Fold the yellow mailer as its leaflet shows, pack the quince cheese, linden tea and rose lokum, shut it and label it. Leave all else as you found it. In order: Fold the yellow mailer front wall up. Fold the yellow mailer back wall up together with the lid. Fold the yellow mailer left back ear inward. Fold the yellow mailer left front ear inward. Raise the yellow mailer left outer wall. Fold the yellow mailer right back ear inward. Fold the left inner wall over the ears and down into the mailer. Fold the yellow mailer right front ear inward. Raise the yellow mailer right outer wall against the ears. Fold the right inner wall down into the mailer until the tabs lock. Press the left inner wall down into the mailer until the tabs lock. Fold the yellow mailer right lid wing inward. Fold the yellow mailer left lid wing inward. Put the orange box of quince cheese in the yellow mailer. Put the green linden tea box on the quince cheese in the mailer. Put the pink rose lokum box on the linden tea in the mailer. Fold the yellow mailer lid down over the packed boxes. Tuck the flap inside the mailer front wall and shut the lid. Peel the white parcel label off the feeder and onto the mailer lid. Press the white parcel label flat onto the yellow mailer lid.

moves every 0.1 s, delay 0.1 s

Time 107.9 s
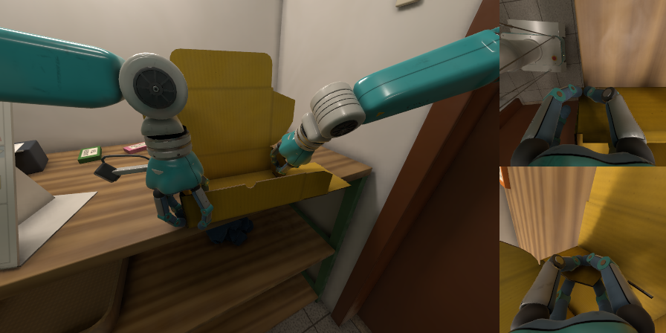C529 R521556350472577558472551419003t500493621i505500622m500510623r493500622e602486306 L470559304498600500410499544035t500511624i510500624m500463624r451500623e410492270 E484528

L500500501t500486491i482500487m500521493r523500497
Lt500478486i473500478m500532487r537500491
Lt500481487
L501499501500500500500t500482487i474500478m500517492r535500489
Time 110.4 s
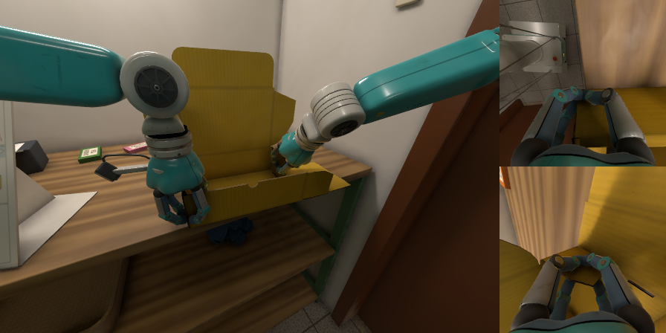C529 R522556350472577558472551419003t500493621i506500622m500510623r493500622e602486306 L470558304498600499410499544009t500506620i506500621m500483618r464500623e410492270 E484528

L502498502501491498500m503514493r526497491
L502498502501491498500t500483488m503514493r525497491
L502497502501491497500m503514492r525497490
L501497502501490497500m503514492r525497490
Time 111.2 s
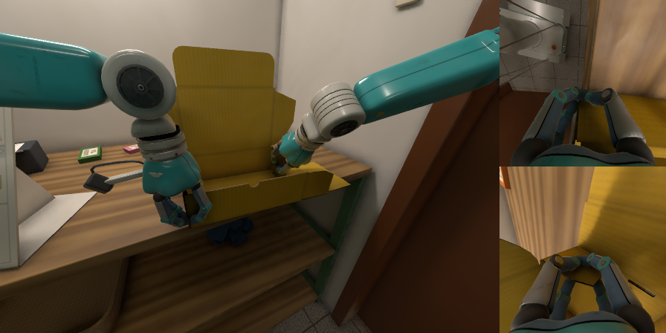C529 R522556350472577558472551419004t500493622i506500622m500510623r493500622e602486306 L471558303505600501403505525008t500505620i505500620m500484618r465500623e406494268 E484528

L500498503501492499500m504513493r525496490
Lm504512493r525496490
Lm504511494r526495490
Lm505511494r526495490
Lm505511494r526495490
Lm505511494r526495490
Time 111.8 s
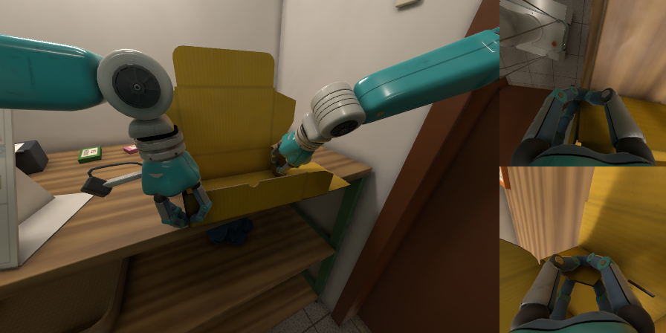C529 R522556350472577558472551419004t500493622i506500622m500510623r493500622e602486306 L471558303506600502402506520007t500505620i506500621m500485618r464500623e406494267 E484528

Lm505511494r526495490
L500498503499500500500m505510495r526495490
L500498504498503501500m505510495r526495490
L500498503497504501500m505511494r526495490
L501498503497505501500m505511494r525495490
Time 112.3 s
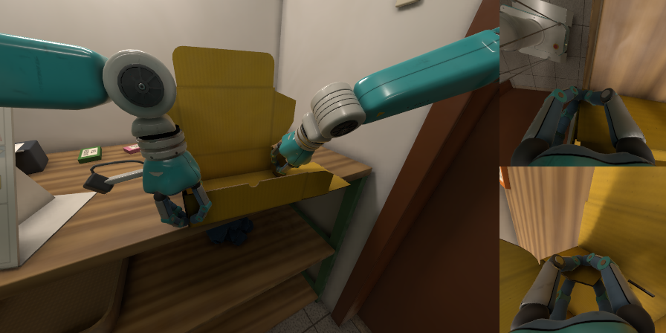C529 R522556350472577558472551419004t500493622i506500622m500510623r493500622e602486306 L471558303505600499403505525007t500505620i506500621m500485618r465500622e406494268 E484528

L501498503496505501500m505511494r525495490
L501498503496505500500m506511494r523495491
L501498503496506500500m506511494r522494492
L502498503496506500500m506511494r521494493
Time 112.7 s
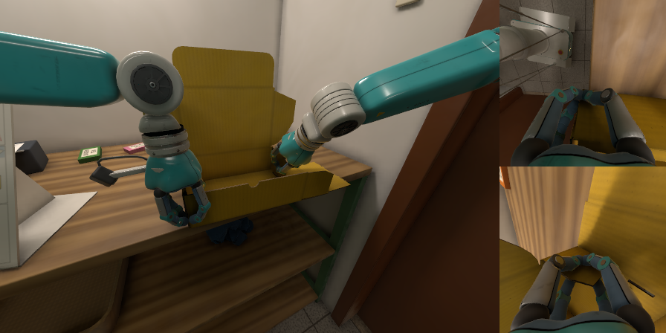C529 R522556350472577558472551419004t500493621i506500622m500510623r493500622e602486306 L471558303504600492406506534006t500505620i506500621m500485618r468500621e409494269 E484528

L502499503496506501500m506511494r520494493
L502499503496506500500m506511493r519494493
L502499502496506500500m506511493r518494493
L502498502496506500500m507511493r517493494
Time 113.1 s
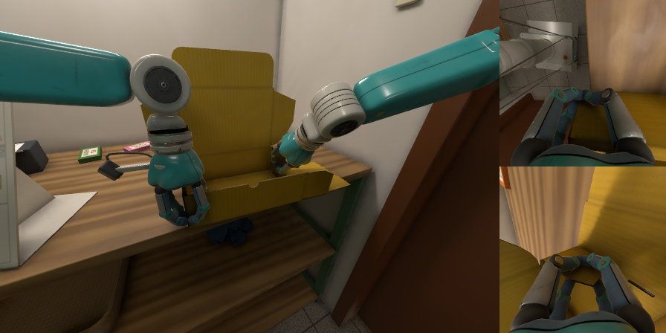C529 R522556350472577558472551419003t500493621i506500622m500510623r493500622e602486306 L471559303502599485411508544005t500505620i505500621m500486617r470500620e412494270 E484528

L502498503495506500500m507511494r516493494
L502499503495507500500m507511494r516493495e510496504
L502499503496507499500m507511493r515493495
L503498503496506499500m507511493r514493495
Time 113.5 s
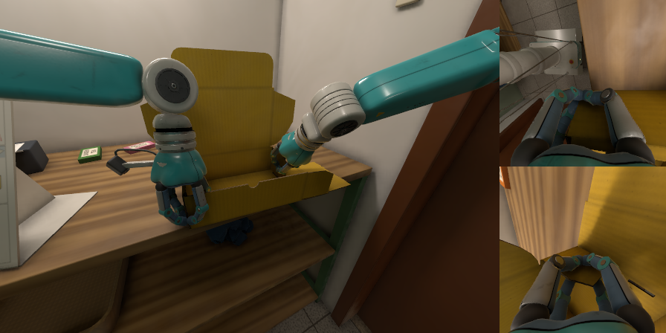C529 R522556350472577558472551419003t500493621i506500622m500510623r493500622e602486306 L471559303500598480415511551005t500505620i505500620m500487617r472500620e414493271 E484528

L503498503495506499500m507511492r513492495
L503498503495507499500m508511492r513492495
L503499503496507499500m508511492r512492496
L503499503496506499500m508511492r511492496
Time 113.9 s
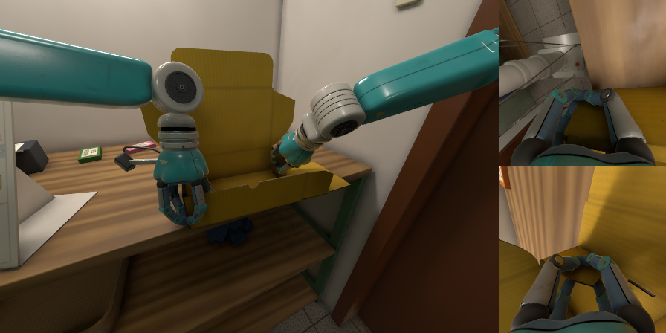C529 R522556350472577558472551419003t500493621i506500622m500510623r493500622e602486306 L471559303499596473421516559005t500505621i505500620m500487617r473500620e417493272 E484528

L503498502497504499500m508512492r511491496
Lm508512493r511491497
Lm500509495r516500495
L503498503500500500500
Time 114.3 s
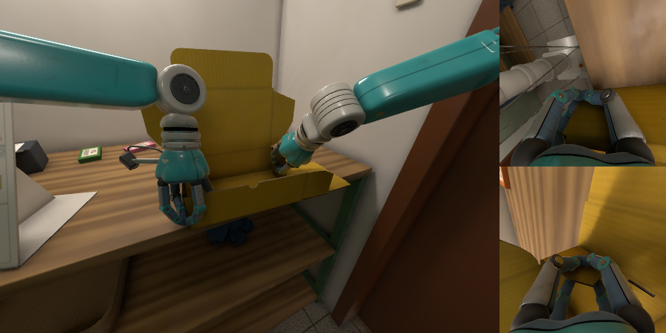C529 R522556350472577558472552419003t500493621i506500622m500510623r493500622e602486306 L471559303498595470423518562005t500506621i505500620m500488617r473500620e419494272 E484528

hold
hold
L503499502499500500500m500509494
L502500502497500501500
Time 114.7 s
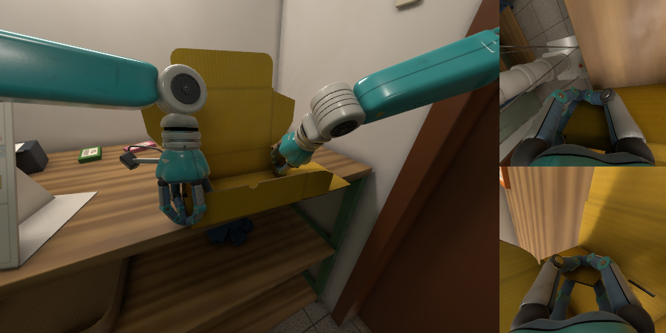C529 R522556350472577558472552419003t500493621i505500622m500510623r493500622e602486306 L471559303498595470423518562005t500506621i505500620m500488617r474500620e419494272 E484528

L502500502497500501500
L502500501497500501500
hold
hold
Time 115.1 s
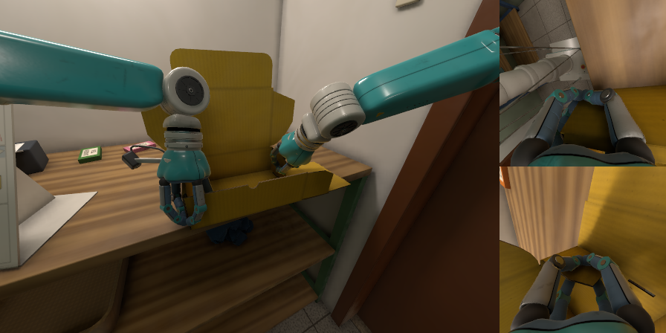C529 R522556350472577558472552419003t500493621i505500622m500510623r493500622e602486306 L471559303497594467423519561005t500506621i505500620m500488617r474500620e421494272 E484528

L502501501
L502503501
L502506501
L502509501
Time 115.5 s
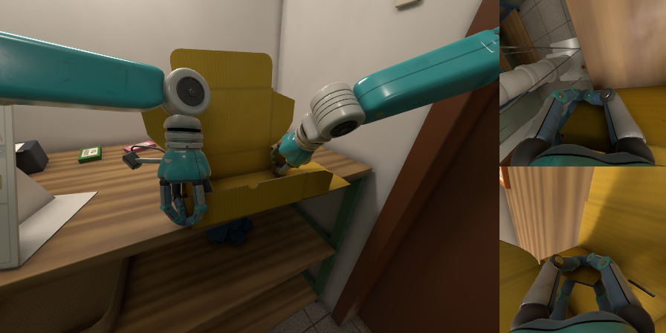C529 R522557350472577558472552419003t500493621i505500622m500510623r493500622e602487306 L471560303497594467423519561005t500506621i505500620m500488616r475500619e422494272 E484528

L501510501r513500496
L501511502
L501512502i476500480m500508496r512500496
L502511502
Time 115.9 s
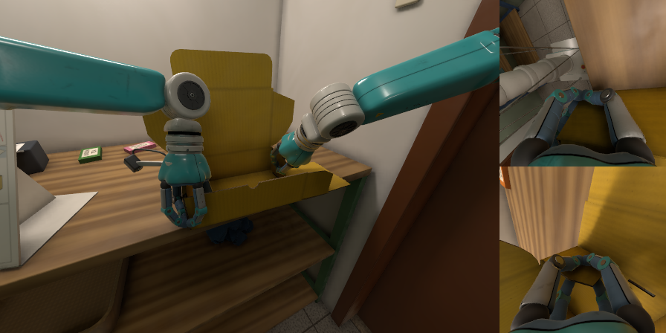C529 R521556350472576558472552419003t500493621i505500622m500510623r493500622e601487306 L471562303497594466423519561004t500505621i504500620m500488616r480500618e422496272 E484528

L502509502r507500498
L502510502
L502511502
L502512502
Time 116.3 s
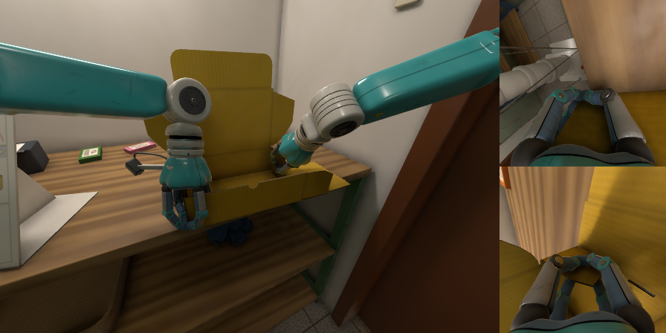C529 R521557350473576558472552419003t500493621i505500622m500510623r493500622e601487306 L471563303497594467423519561004t500505620i504500620m500488616r481500617e423496272 E484528

L502513502
hold
hold
hold
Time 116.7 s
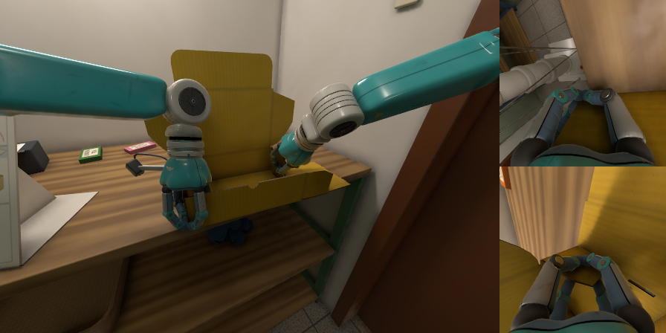C529 R522557350473576558472552419003t500493621i506500622m500510623r493500622e601487306 L471563303497595468423518561004t500505620i504500620m500488616r482500617e422496272 E484528

L502513502
L502514502
hold
L502515502
L502516503
hold
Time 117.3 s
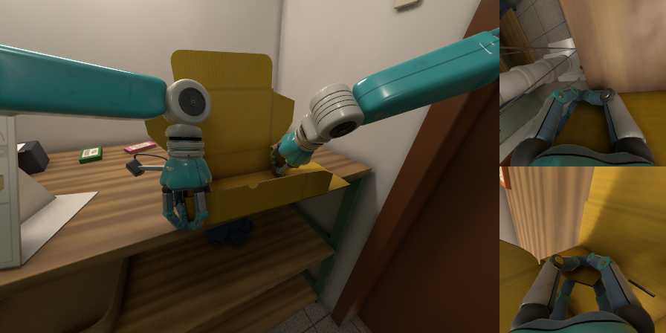C529 R522557350473576559472552419003t500493621i506500622m500510623r493500622e601487306 L471563304497595468423518562004t500505620i505500620m500488616r482500617e422496273 E484528

L502517503
hold
hold
hold
L502509502496499500500t500485490i479500484m500505498r500500502
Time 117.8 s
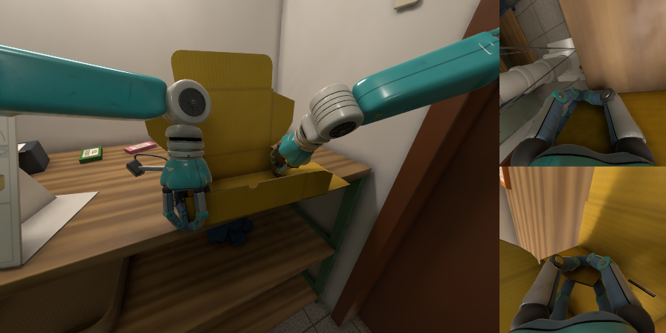C529 R522557350473576559472552419003t500493621i506500622m500510623r493500622e601487307 L471563304497595469423518562004t500505620i505500620m500488616r483500616e422496273 E484528

L501502501494498499500t500487492i481500486m500502499r497500503
L501496501493498498500t500488492i482500487m500500499r496500502
L500491501494499498500t500489492i484500488m500499500r496500502
L501491500495499497500t500487493i483500489m500501500r502500500
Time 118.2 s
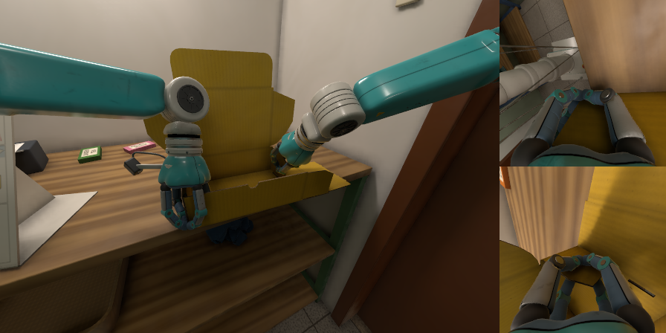C529 R522556350472577558472552419003t500493621i506500622m500510623r493500622e602486306 L471562303499593464423522560006t500506621i504500620m500487616r478500619e422496272 E484528

L501494500495499497500t500484492i480500488m500502500r505500498
L500497500495499497500t500485493i481500489
L500497499496499498500t500486494i483500491m499499502r502501499
L500498499497499498500t500487494i484500492m499496503r500501500
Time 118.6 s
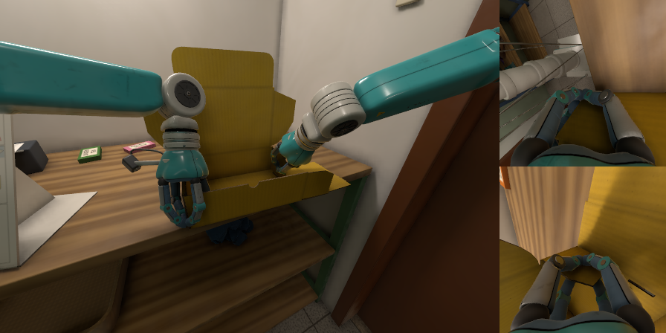C529 R522556350472577558472551419003t500493621i506500622m500510623r493500622e602486305 L471560302503591458423529557005t500506623i504500622m500487617r477500620e422496272 E484528

L499498499497499498500t500489495i486500494r496501501
Lt500489495i486500496m500496502r495501501
Lt500489495i485500496r497501501
Lm500499501r498500501
